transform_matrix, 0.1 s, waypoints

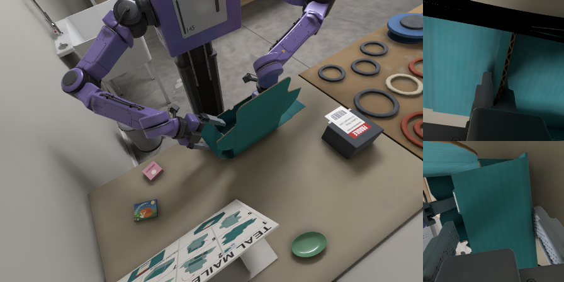R 497 -177 89, 9 71 -70, 9 -70 -71, 94. L 473 54 24, 3 0 -100, 12 -99 0, 7. Base. Camera 890 -285 653, -55 13 -83, 44 88 -15
right matrix: 0.992 0.088 0.091 0.497 -0.003 -0.703 0.711 -0.177 0.126 -0.705 -0.697 0.089; gripper: 0.094
left matrix: 0.993 0.118 0.033 0.473 0.117 -0.993 0.005 0.054 0.033 -0.001 -0.999 0.024; gripper: 0.007
base: 0.000 0.000 0.000

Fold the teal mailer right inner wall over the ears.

right matrix: 0.992 0.088 0.090 0.498 -0.003 -0.702 0.712 -0.161 0.126 -0.706 -0.696 0.099
left matrix: 0.993 0.118 0.031 0.474 0.118 -0.993 0.008 0.054 0.031 -0.004 -0.999 0.020; gripper: 0.000
